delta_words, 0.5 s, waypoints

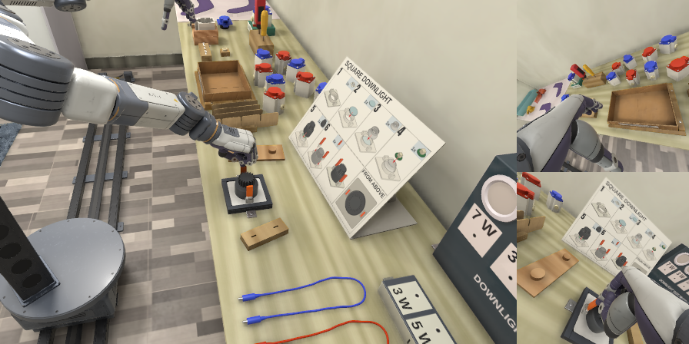R -14 583 683, 16 99 5, 96 -17 22, 0, tips 21 44 81, 18 45 124, 6 44 74, -10 40 66, -22 38 60. L -246 410 1193, 0 100 0, -68 0 -73, 96, tips 15 12 123, 21 -106 124, 4 -106 125, -13 -107 122, -28 -104 102. Base. Camera 1468, 3 67 75, 100 -4 0

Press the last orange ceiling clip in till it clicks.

R right 1 down 11 near 3 tipnear 1 tipleft 2t500500500i499507502m500500500r500500499l500500501 L right 5 down 1 near 1 tipaway 0 B500500500
